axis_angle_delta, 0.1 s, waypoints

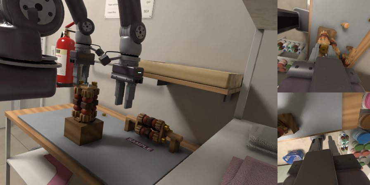R 332 -232 252, 0 0 -100, 0 -100 0, 31. L 366 59 269, -1 0 -100, 100 4 -1, 31. Base. Camera -109 -621 405, 78 59 -19, 62 -77 14

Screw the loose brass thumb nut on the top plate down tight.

right position: 0.1 -0.1 -0.1
left position: 0.1 0.0 0.0; rotation: 0.00 0.00 1.00 23.8
base: 0.0 0.0 0.0
